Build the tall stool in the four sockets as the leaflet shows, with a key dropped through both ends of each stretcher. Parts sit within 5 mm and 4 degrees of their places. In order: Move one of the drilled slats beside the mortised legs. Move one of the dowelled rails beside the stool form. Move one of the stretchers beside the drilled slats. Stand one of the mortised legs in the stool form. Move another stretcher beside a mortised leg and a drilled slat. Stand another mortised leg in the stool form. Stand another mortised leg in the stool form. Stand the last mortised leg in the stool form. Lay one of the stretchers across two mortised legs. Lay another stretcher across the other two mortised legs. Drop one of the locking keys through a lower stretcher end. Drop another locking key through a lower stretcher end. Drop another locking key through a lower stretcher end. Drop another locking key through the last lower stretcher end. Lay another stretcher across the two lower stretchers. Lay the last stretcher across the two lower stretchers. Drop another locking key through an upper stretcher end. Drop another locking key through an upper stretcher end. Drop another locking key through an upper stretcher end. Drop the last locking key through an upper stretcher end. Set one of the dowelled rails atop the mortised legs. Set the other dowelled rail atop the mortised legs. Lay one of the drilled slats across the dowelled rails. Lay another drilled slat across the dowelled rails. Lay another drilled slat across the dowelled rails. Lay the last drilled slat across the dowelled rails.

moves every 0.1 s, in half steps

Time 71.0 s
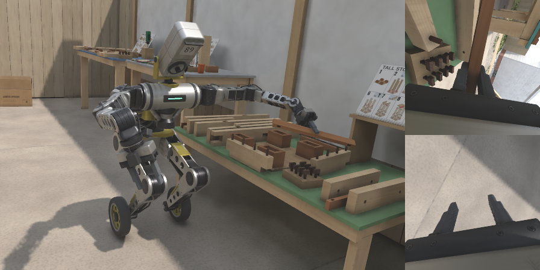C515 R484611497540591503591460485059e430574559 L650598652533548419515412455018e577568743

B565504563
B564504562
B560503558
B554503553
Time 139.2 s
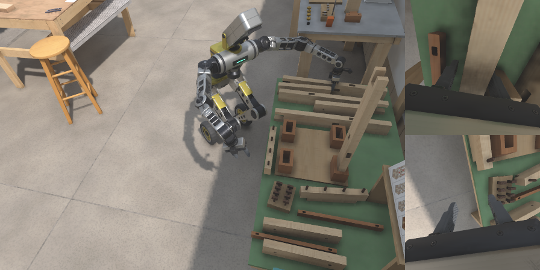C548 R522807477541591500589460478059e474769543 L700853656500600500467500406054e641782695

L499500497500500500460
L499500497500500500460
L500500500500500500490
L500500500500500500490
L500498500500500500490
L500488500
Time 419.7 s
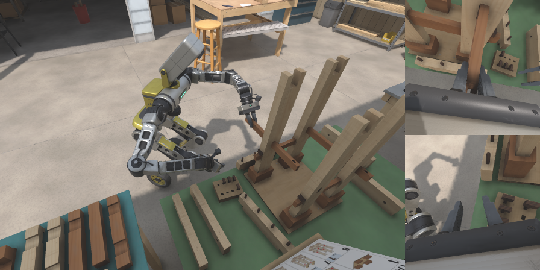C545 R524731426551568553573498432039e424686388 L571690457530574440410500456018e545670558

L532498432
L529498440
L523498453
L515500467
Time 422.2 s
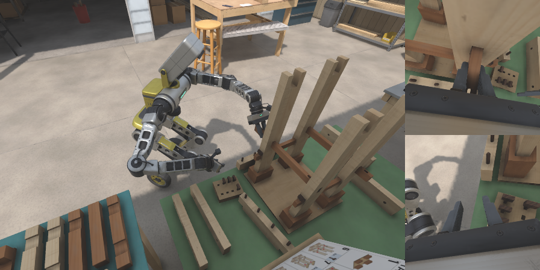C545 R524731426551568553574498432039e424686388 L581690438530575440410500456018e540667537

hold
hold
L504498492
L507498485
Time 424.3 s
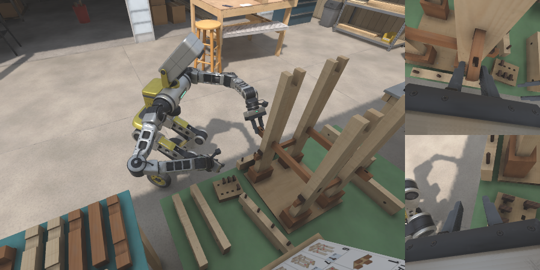C545 R524731426551568553574498432039e424686388 L577690446530575440410500456028e543668547

L499500498
hold
hold
L503500497
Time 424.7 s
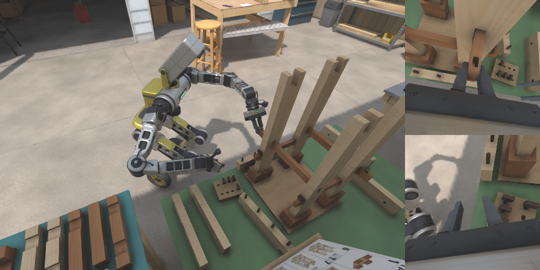C545 R524731426551568553574498432039e424686388 L577690446530575440410500456018e543668546

L509500479
L518500461
L519500459
L517500466
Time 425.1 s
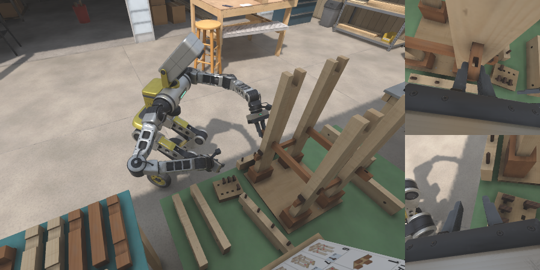C545 R524731426551568553573498432039e424686388 L580690439529575441410500456019e541667539

L514500474
L509500479
L506500487
L505500490
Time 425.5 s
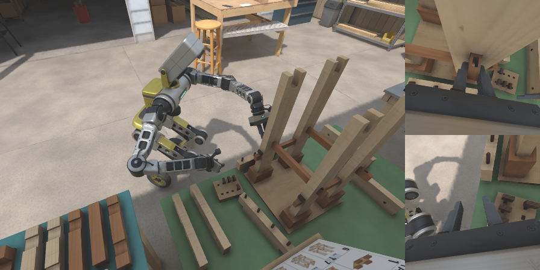C545 R524731426551568553574498432039e424686388 L582690435529575441410500456018e539666533

hold
hold
hold
L500500500497500499514
hold
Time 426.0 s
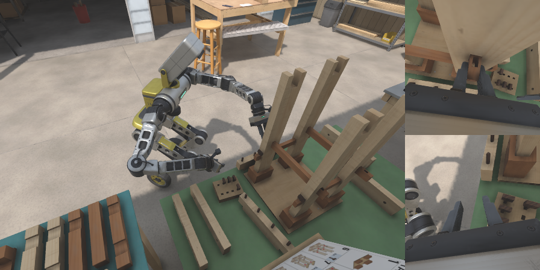C545 R524731426551568553574498432039e424686388 L582690435529575440410500456020e538666532

hold
L502500499500500500500
L499496503
L495486510
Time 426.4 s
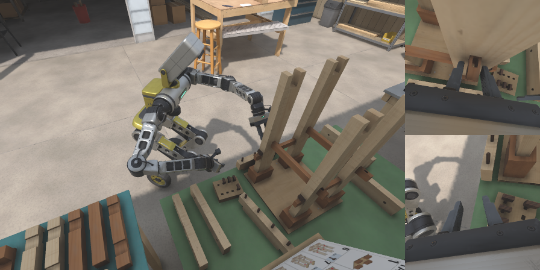C545 R524731426551568553574498432039e424686388 L582690435530574440410500456032e538666532

L491474521
L485464529
L485458533
L484456536
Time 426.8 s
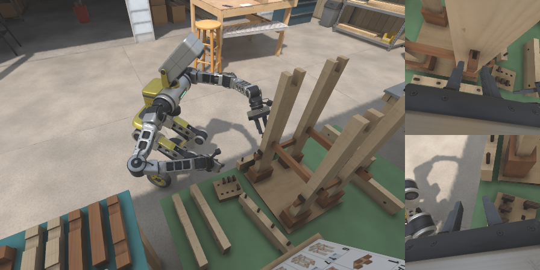C545 R524731426551568553574498432039e424686388 L579682441530574440410500456032e541664539

L486466526
L494484513
hold
hold
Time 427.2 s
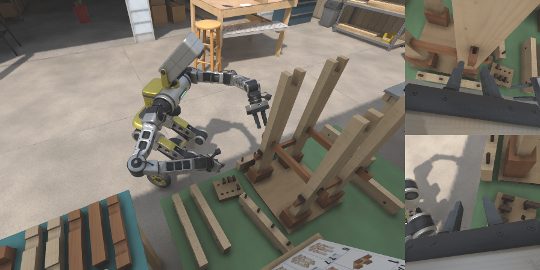C545 R524731426551568553574498432039e424686388 L578678444530574440410500456032e542662542

L497520503500500500467e504508509
L495542508e508518516
L498552511e508526522
L498546507
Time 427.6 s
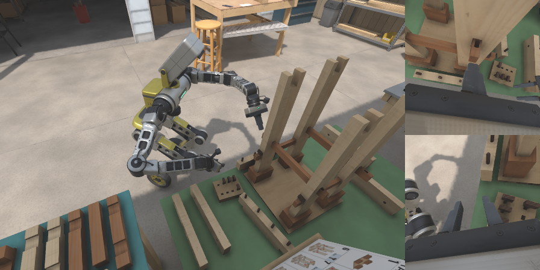C545 R524730426551568553574498432039e424686388 L577685446530574440410500456000e543665545

L502528495
L508510482
L515500471
L517500466
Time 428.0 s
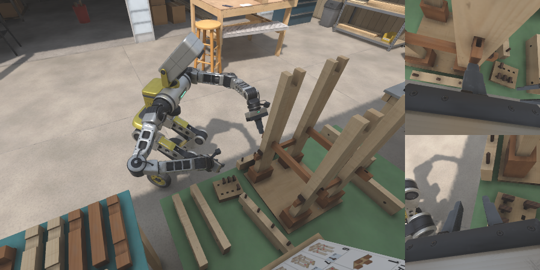C545 R524731426551568553573498432039e424686388 L579689443530574440410500456000e542667542

L512500470
L509498479
L510498486500500500500
L506500487
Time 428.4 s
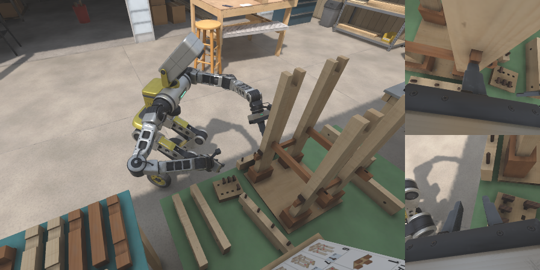C545 R524731426551568553574498432039e424686388 L581689438529575440410500456000e540666536

hold
hold
hold
L492490518
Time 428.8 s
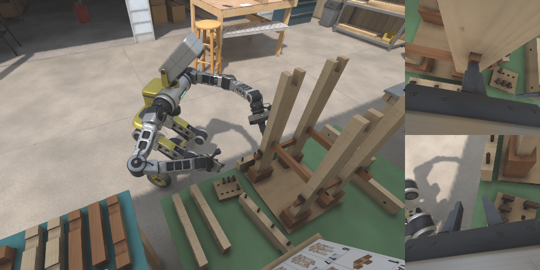C545 R524731426551568553574498432039e424686388 L581689437529575440410500456000e539666534

L484482536
L480478544
L481480539
L488486524
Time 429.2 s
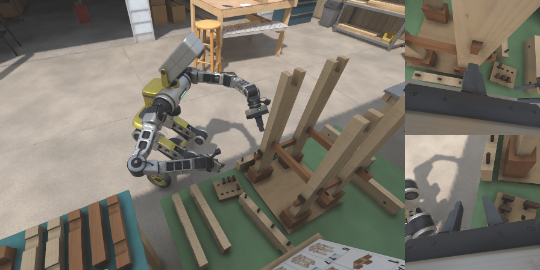C545 R524731426551568553574498432039e424686388 L577684445530574440410500456000e543665544

hold
hold
hold
L506492521497498499500
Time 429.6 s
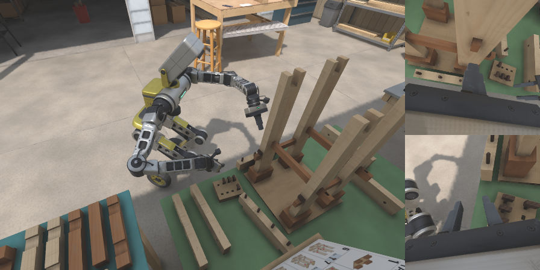C545 R524731426551568553574498432039e424686388 L577684446530574440410500456000e543665545

L512484544497494497500
L520476570495490498500e513494568
L523470583495490498500
L526466593494488496500
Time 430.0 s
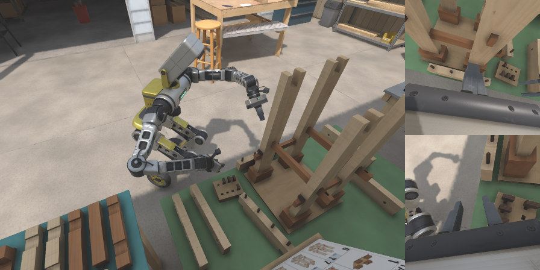C545 R524731426551568553574498432039e424687388 L581678462536571440414500449000e545665558

L526466591494488496500
L526468591494488496500
L524468593494488496500
L524468593494488496500e490494574
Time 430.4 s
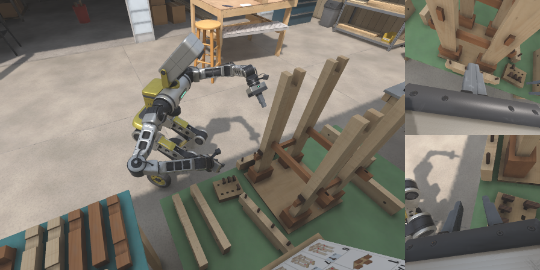C545 R524731426551568553574498432039e424687388 L586671482544567440419501442000e545665576

L526468591493488498500e484494577
L526466591492488496500
L526468593494488496500
L524466593494488496500
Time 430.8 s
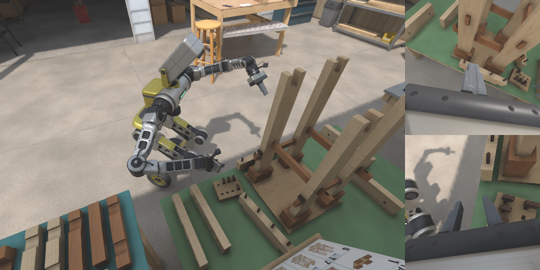C545 R524731426551568553574498432039e424686388 L592664502551562441424500434000e541664591

L524468593494486496500
L526468593495486498500
L526466591495488498500
L526466591494488496500
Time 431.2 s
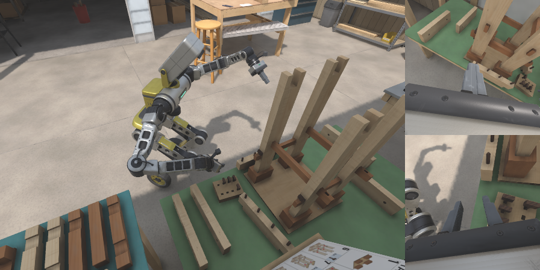C545 R524731426551568553574498432039e424686388 L597656522558558443431498428000e535665603

L524468593494488496500
L524468593494488496500e468494544
L526468591494488496500e470494539
L520472576494490496500e473494531
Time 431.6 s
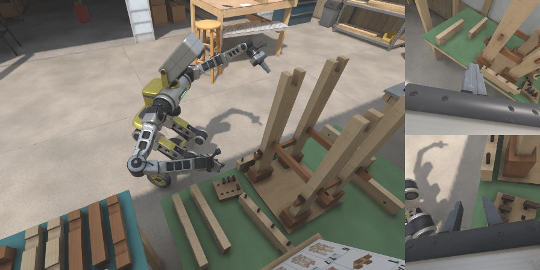C545 R524731426551568553574498432039e424686388 L602650539564554446437497423000e529664612

L515480556495492498500e481498522
L509490529
L504496509500498500500
hold
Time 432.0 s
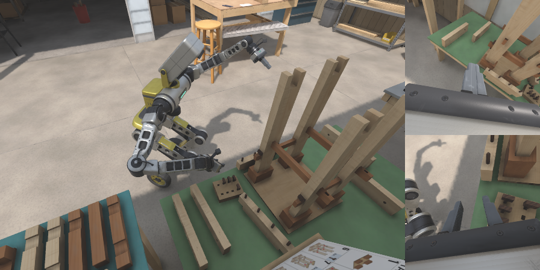C545 R524731426551568553574498432039e424686388 L604647547567553447440496420000e526664615

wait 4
L499498498
hold
hold
hold
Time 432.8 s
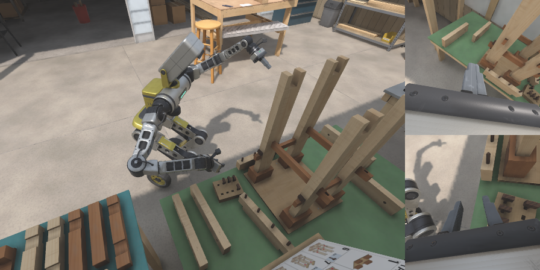C545 R524731426551568553574498432039e424686388 L604647547567553447440496420000e526663615

R500496500 L500498500
R500488500e500488500 L500488500e500490500
R500474500e500474500 L500474500e498474501
R500462500e500462500 L500462500e500464500
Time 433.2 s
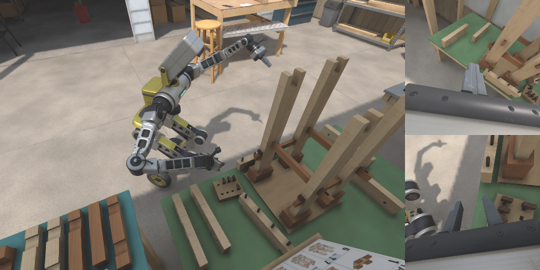C545 R524727426551568553573498432039e424684388 L604643547567552447440496420000e526661615

R500454500e500456500 L500454500e502458499
R500448500e500452500 L500448500e503452497
R500450500e500452500 L500448500e502452499
R500452500e500454500 L500452500e500454500
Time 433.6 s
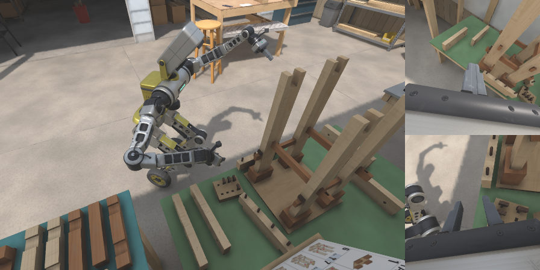C545 R524717426551568553573498432039e424674388 L604633547567553447440496420000e527651614

R500456500e500456500 L500456500e498456501
R500458500e500458500 L500458500e498458501
R500458500e500458500 L500458500e498460501
R500460500e500458500 L500460500e498460501
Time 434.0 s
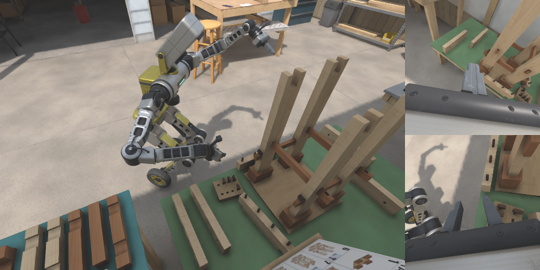C545 R524706426551568553573498432039e424664388 L604623547567553447440496420000e527641614

R500458500e500458500 L500458500e500460500
R500458500e500458500 L500458500e500458500
R500460500e500458500 L500460500e498458501
R500462500e500460500 L500462500e499460503
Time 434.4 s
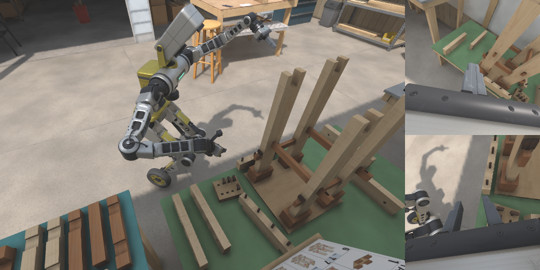C545 R524697426551568553574498432039e424655388 L604614547567553447440496420000e527632614

R500464500e500462500 L500464500e497462503
R500474500e501468502 L500474500e496468506
R500486500e501480502 L500486500e496482501
R500496500
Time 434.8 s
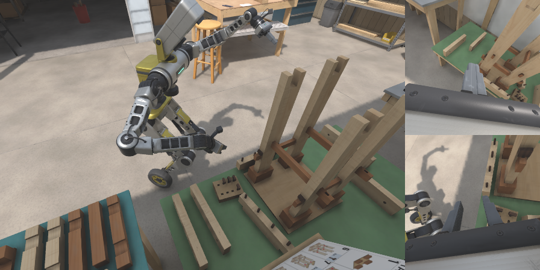C545 R524693426551568553574498432039e424648388 L603609547567553447440496420000e526626615

hold
hold
L500498500
hold
R504504499504504499500
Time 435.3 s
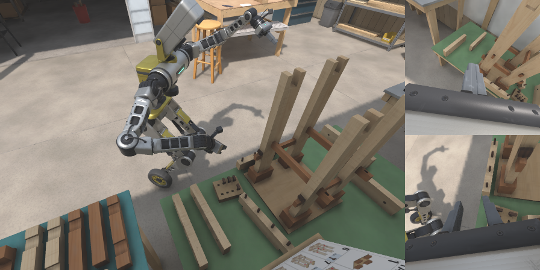C545 R524693426551568553574498432039e424648388 L604609547567553447440496420000e526626615

R509510495509510496500 L500500500
R515516494518516496500
R519520493523520493500
R520522490523524493500
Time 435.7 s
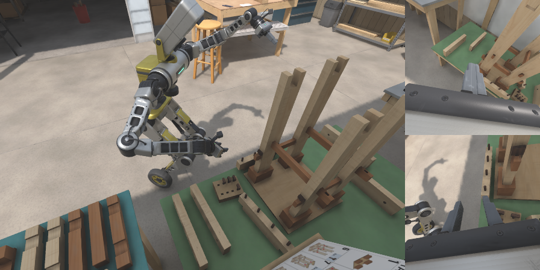C545 R526696425559560555566504425039e423651389 L604609547567553447440496420000e526626615

R519522489523526493484
R519522489523528493500
R519522489522528496500
R517520487520530497500
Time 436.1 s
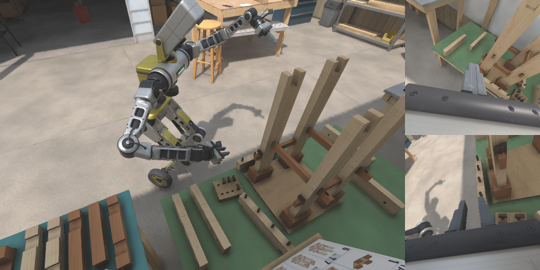C545 R531701423571548551550515415023e422656391 L604609547567553447440496420000e526626615

R515518488518530497500
R513518489518530497500
R514518491516532498500
R511516489515532501500
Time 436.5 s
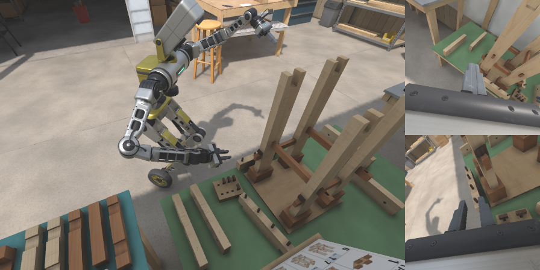C545 R534705420583541539530527408023e420660393 L604609547567553447440496420000e526626615

R509514490515532501500
R507514491513532500500
R504510494511528500500
R504508494511528502500
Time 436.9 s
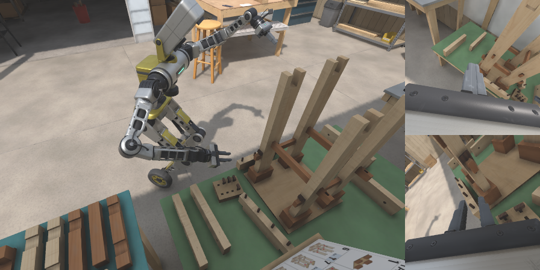C545 R535708419590538523509536407023e423656391 L604609547567553447440496420000e526626615

R503510490511532502500
R501514491510534503500
R498518494510534505500
R499516496508534505500
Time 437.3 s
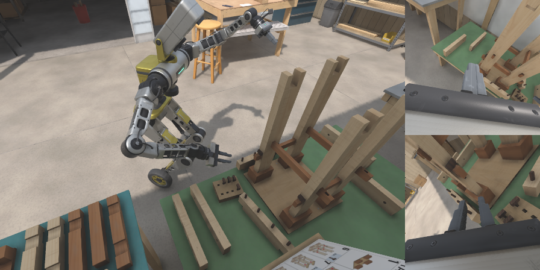C545 R536710417592539504485544411023e427654389 L604609547567553447440496420000e526626615

R499516498507534508500
R502516499507534508500
R503518501505534507500
R503522501503534507500
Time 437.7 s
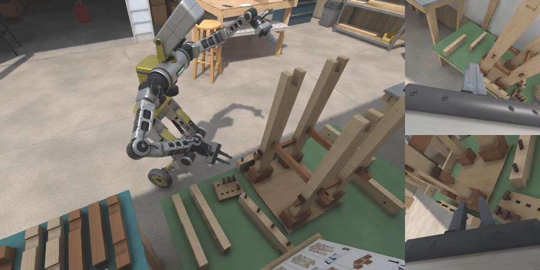C545 R536714416588544483461547420023e432660391 L604609547567553447440496420000e526626615

R503524503504534509500
R503528503502536510500
R506532504500534511500
R509536507497534514500
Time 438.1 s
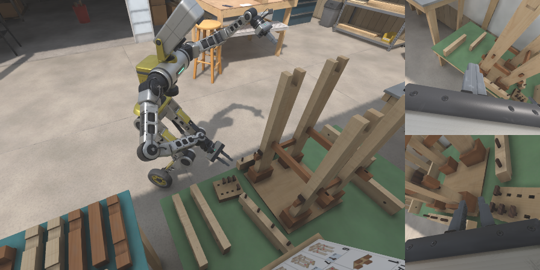C545 R537720417578550462439544434023e440670396 L604609547567553447440496420000e526626615

R512540508495532515500
R511544511493532515500
R511546511489530515500
R511546513485528516500
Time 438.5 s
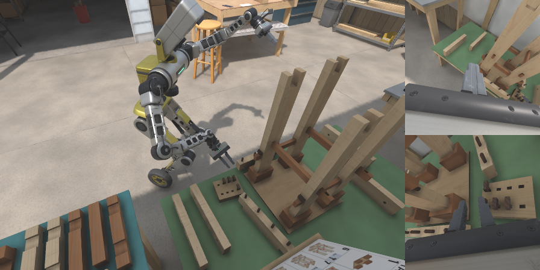C545 R539729419560555442421533448023e451681407 L604609547567553447440496420000e526626615

R509546514483526517500
R508546514478524517500
R505542513476522515500
R503538514475520514500
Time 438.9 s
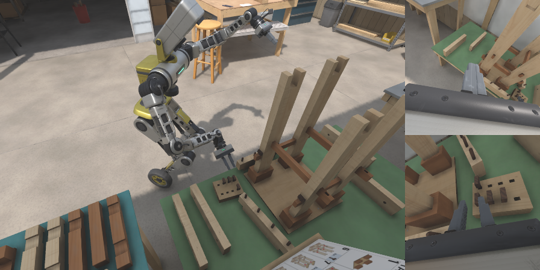C545 R541739422541551425409515461023e463689422 L604609547567553447440496420000e526626615

R502536512473518512500
R500528511476514511500
R499518509479510508500
R500512504487506505500
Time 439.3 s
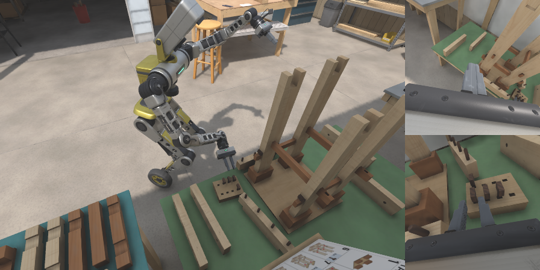C545 R541745424529539413405502469023e472692436 L604609547567553447440496420000e526626615

hold
hold
R507512474
R515522449499500498500
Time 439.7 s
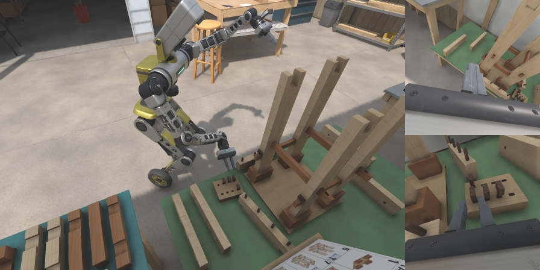C545 R542747423528537411405500470023e473692438 L604609547567553447440496420000e526626615

R516522447
R514516463
R508510476
R504508483
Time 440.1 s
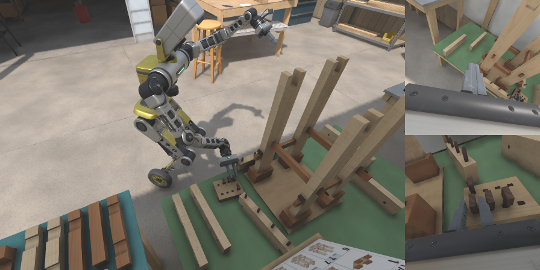C545 R545751414528537411404501470023e474691438 L604609547567553447440496420000e526626615

R503504490
hold
hold
hold
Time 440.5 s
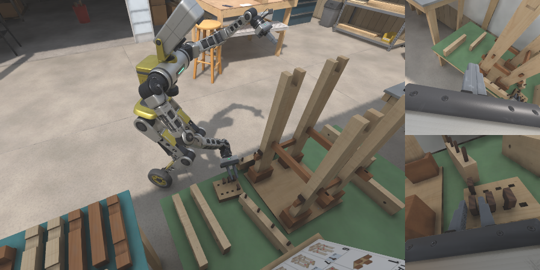C545 R545751413528537411404501470023e475691438 L604609547567553447440496420000e526626615

R500500500500500500477
hold
hold
hold
R500494500
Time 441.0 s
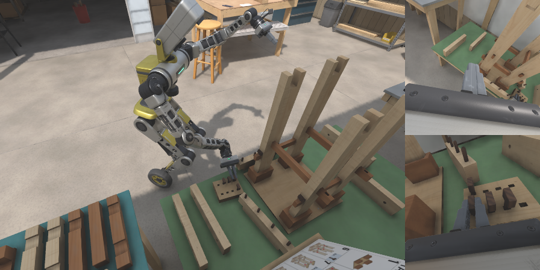C545 R545751413528537411404501470011e475691438 L604609547567553447440496420000e526626615

R500484500
R500464500
R500440500e492486456
R499444498
